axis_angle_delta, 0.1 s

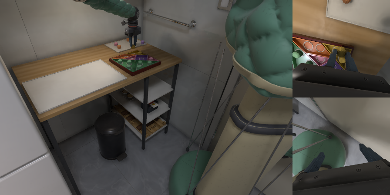R 22 -272 448, 40 -1 -92, -4 -100 -1, 110. L 643 553 932, 1 0 -100, 65 -76 0, 28. Base. Camera -589 511 1405, 79 -5 -62, -3 -100 4

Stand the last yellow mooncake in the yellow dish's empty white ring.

right position: 0.0 0.0 0.0; rotation: 0.12 0.99 0.03 0.1
left position: -2.4 -0.3 -1.4; rotation: -0.54 0.84 -0.05 0.4; gripper: 2.7
base: 0.0 0.0 0.0
